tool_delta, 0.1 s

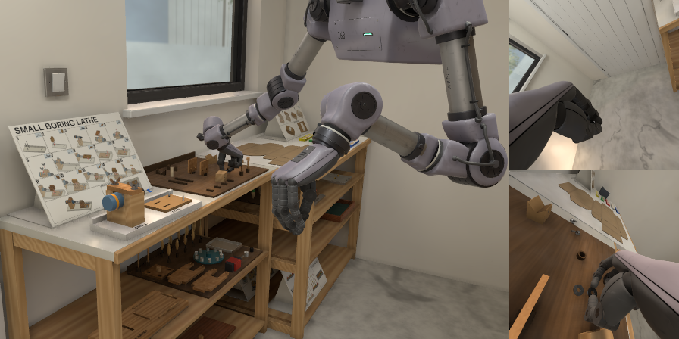R -82 476 1771, 0 100 1, 65 -1 76, 5, tips 16 31 108, 22 59 110, 5 44 65, -12 41 58, -27 39 52. L 80 280 728, 8 99 -14, 97 -4 26, 0, tips 14 -41 124, 21 -51 125, 5 -50 125, -11 -51 122, -29 -52 109. Base. Camera 493, 1 25 97, 100 -4 0

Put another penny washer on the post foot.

R500500483500500500495t501505499i500496498m500501499r500500500l500500500 L500500500500500500501t500498499i500501499m500501500r500500500 B500500500
